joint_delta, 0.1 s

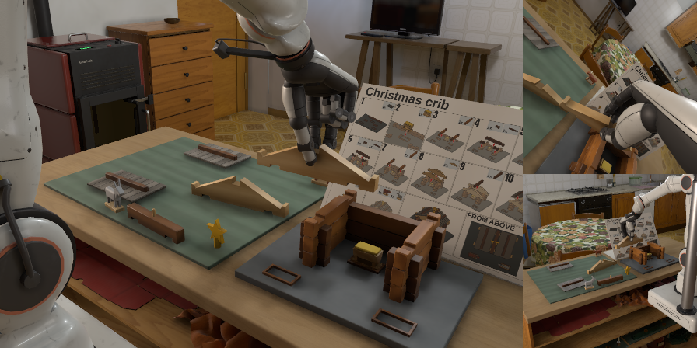R joints 1 2 115 -16 31 -12, 627 -10 187, 1 -16 -99, 99 11 -1, 16, tips 21 47 177, 34 83 178, 9 84 178, -14 61 80, -31 60 72. Torso joints 474. Base. Camera -101 -455 502, 72 57 -39, 62 -78 1

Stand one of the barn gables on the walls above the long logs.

R557523472545500423485t501511497i499494498m500496498r500500500l501500500 B500500500
